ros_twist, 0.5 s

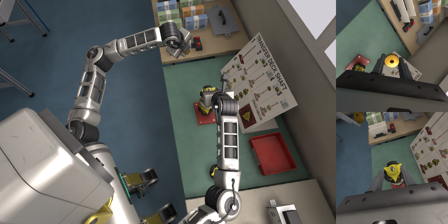R 574 183 261, 30 69 -65, 92 -40 0, 46. L 584 404 306, 48 22 -85, 83 21 52, 35. Base. Camera 237 -134 958, 16 42 -89, 86 -50 -8

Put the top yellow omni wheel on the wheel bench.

right_twist: {linear: {x: 0.012, y: 0.032, z: -0.044}, angular: {x: 0.00, y: 0.00, z: 0.00}}
right_gripper: {position: 0.046}
left_twist: {linear: {x: -0.001, y: 0.066, z: 0.002}, angular: {x: 0.11, y: -0.16, z: -0.11}}
left_gripper: {position: 0.025}
cmd_vel: {linear: {x: 0.000, y: 0.000}, angular: {z: 0.000}}
